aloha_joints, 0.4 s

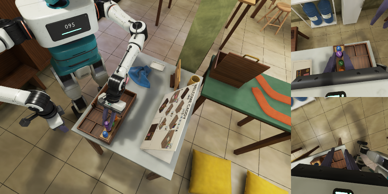R joints 103 50 -108 99 -83 81 -43, 479 -260 153, 0 0 -100, -100 -1 0, 42. L joints 95 9 -105 69 101 -50 -3, 588 -76 142, 22 -41 -89, -88 -48 0, 27. Torso joints 387. Base. Camera 897 -152 935, -36 37 -86, 59 80 10
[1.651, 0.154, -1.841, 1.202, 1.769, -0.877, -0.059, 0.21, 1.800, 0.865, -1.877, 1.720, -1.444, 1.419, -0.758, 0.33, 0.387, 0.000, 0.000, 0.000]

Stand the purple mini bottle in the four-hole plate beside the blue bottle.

[1.633, 0.149, -1.844, 1.194, 1.758, -0.865, -0.060, 0.17, 1.800, 0.864, -1.877, 1.721, -1.444, 1.419, -0.758, 0.33, 0.387, 0.000, 0.000, 0.000]
